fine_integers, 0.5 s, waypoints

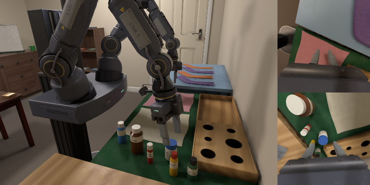R 489 -234 89, 19 -7 -98, 31 95 0, 65. L 388 333 81, 0 0 -100, 95 31 0, 28. Base. Camera 559 -694 418, -33 87 -37, 94 34 -4
48936,-23439,8858,4664,29006,-515,6472,38788,33295,8057,-18380,-25434,-39,2799,0,0,0

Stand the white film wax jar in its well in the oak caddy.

48970,-23398,8857,4663,29004,-517,6472,39318,32375,5818,-22384,-22043,11,2799,-10,-9,0
